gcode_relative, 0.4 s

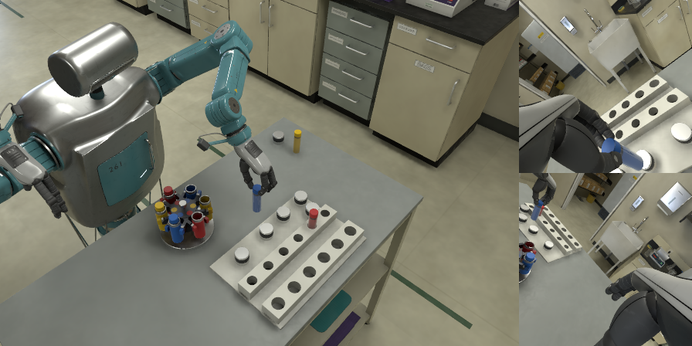R 299 -314 322, 0 0 -100, 100 -1 0, 96, tips 15 -12 123, 21 106 124, 4 106 125. L 595 68 199, 1 0 -100, -100 0 -1, 17, tips 15 -31 124, 21 -64 125, 4 -63 125. Base. Camera 1035 -568 1016, -40 59 -70, 83 56 1

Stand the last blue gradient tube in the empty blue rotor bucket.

T2 G91 G1 X-89.2 Y-20.9 Z14.8 A0.0 B0.0 C0.0 S2.0
T2 M100 (thumb) -0.9 1.6 0.4
T2 M100 (index) 0.6 -0.9 0.1
